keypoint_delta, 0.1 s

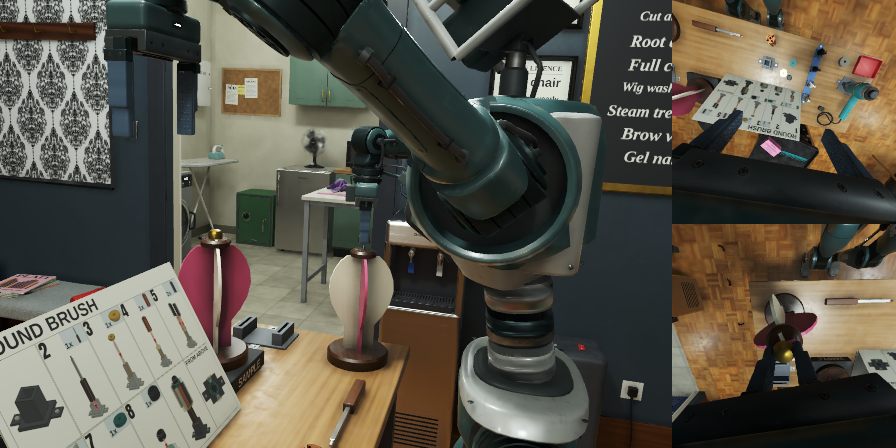R 75 245 1177, 1 100 1, -5 1 -100, 26. L -198 14 619, 0 100 1, -26 1 -97, 110. Base. Camera 1333, 1 18 98, 100 -5 0

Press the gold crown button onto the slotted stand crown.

R500508501499500475502500523 L500500500 B500500500
